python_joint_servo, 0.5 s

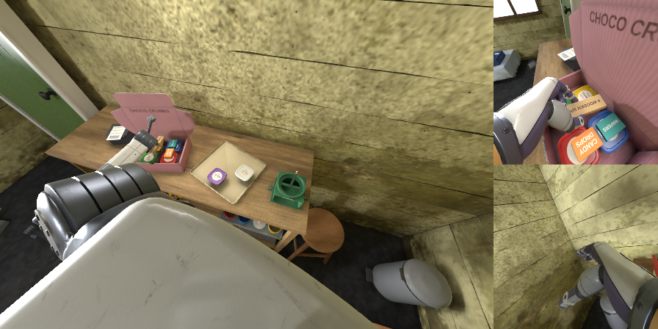R joints -35 7 65 138 75 -41 32, 327 -483 396, 87 32 -36, 44 -84 33, 96, tips 15 -12 123, 21 106 124, 4 106 125, -13 107 122, -28 104 102. L joints -30 47 30 83 10 -56 114, 306 772 114, 47 19 -86, 38 -92 0, 17, tips 15 -24 124, 15 -68 125, 7 -45 63, -10 -43 56, -22 -42 51. Torso joints 902. Base. Head 36 54. Camera 109 42 753, 47 34 -81, 58 -81 0
right.servo_j([-0.608, 0.129, 1.132, 2.403, 1.301, -0.719, 0.560])
right.gripper.move(0.096)
right.move_thumb(0.015, -0.012, 0.123)
right.move_index(0.021, 0.106, 0.124)
right.move_middle(0.004, 0.106, 0.125)
right.move_ring(-0.013, 0.107, 0.122)
right.move_little(-0.028, 0.104, 0.102)
left.servo_j([-0.525, 0.815, 0.529, 1.440, 0.182, -0.969, 1.997])
left.gripper.move(0.017)
left.move_thumb(0.015, -0.024, 0.124)
left.move_index(0.015, -0.068, 0.125)
left.move_middle(0.007, -0.045, 0.063)
left.move_ring(-0.010, -0.043, 0.056)
left.move_little(-0.022, -0.042, 0.051)
torso.move(0.902)
base.move(0.000, 0.000, 0.000)
head.move(0.620, 0.951)

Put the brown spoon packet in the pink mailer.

right.servo_j([-0.608, 0.131, 1.134, 2.403, 1.301, -0.720, 0.562])
left.servo_j([-0.327, 0.819, 0.454, 1.164, 0.092, -0.970, 2.087])
left.gripper.move(0.002)
left.move_thumb(0.015, -0.032, 0.123)
left.move_index(0.016, -0.061, 0.124)
left.move_ring(-0.011, -0.043, 0.055)
